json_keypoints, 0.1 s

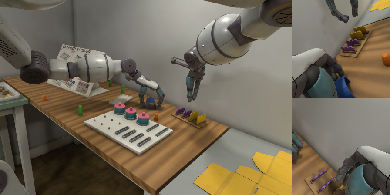R 722 -322 138, 1 0 -100, 100 6 1, 18, tips 21 39 153, 34 77 155, 9 78 154. L 747 -95 34, 9 -12 -99, -55 82 -15, 69, tips 21 -13 153, 34 -103 155, 9 -103 155. Base. Camera -222 -571 473, 83 44 -35, 49 -87 8
{"right": {"points": [720.7, -321.7, 258.1, 702.8, -322.7, 137.9, 740.9, -320.3, 138.2], "thumb": [21.1, 38.9, 152.8], "index": [33.7, 77.4, 154.8], "middle": [9.3, 77.5, 154.3]}, "left": {"points": [736.5, -80.6, 152.5, 722.5, -57.8, 27.3, 771.6, -131.4, 40.3], "thumb": [21.4, -13.1, 153.2], "index": [33.6, -102.8, 154.9], "middle": [9.1, -102.9, 154.5]}, "base": [0.0, 0.0, 0.000]}

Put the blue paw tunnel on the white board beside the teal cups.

{"right": {"points": [720.6, -321.7, 257.8, 702.8, -322.7, 137.6, 740.8, -320.3, 138.0], "thumb": [21.1, 38.8, 152.8], "index": [33.7, 77.4, 155.1], "middle": [9.4, 77.6, 154.3]}, "left": {"points": [736.9, -80.8, 152.4, 723.0, -58.0, 27.2, 772.2, -131.6, 40.3], "thumb": [21.4, -14.4, 153.2], "index": [33.5, -102.6, 154.9], "middle": [9.1, -102.7, 154.5]}, "base": [-0.1, 0.0, 0.000]}
